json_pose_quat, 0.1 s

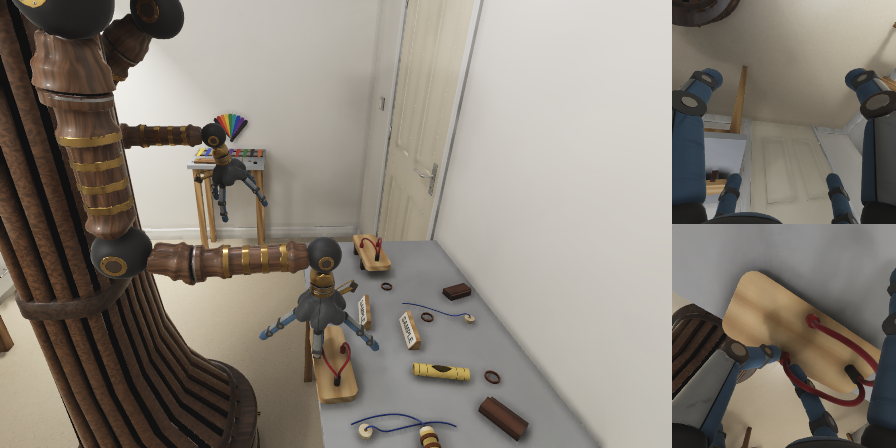R 485 -220 47, 0 0 -100, -22 -98 0, 19, tips 0 -19 179, 146 0 157, 0 19 179, -146 0 158. L 239 425 190, 23 26 -94, -87 48 -8, 195, tips 0 110 179, 110 0 179, 0 -110 179, -110 0 179. Base. Camera 379 -902 757, 17 88 -45, 99 -15 6
{"right": {"position": [0.485, -0.220, 0.047], "rotation": [0.001, -0.994, 0.110, 0.000], "gripper": 0.019, "thumb": [0.000, -0.019, 0.179], "index": [0.146, 0.000, 0.157], "middle": [0.000, 0.019, 0.179], "ring": [-0.146, 0.000, 0.158]}, "left": {"position": [0.239, 0.425, 0.190], "rotation": [0.166, -0.505, 0.845, 0.052], "gripper": 0.195, "thumb": [0.000, 0.110, 0.179], "index": [0.110, 0.000, 0.179], "middle": [0.000, -0.110, 0.179], "ring": [-0.110, 0.000, 0.179]}, "base": [0.000, 0.000, 0.000]}

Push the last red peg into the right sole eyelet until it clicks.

{"right": {"position": [0.485, -0.220, 0.041], "gripper": 0.021, "thumb": [0.000, -0.020, 0.179], "index": [0.145, 0.000, 0.157], "middle": [0.000, 0.021, 0.179], "ring": [-0.145, 0.000, 0.157]}}
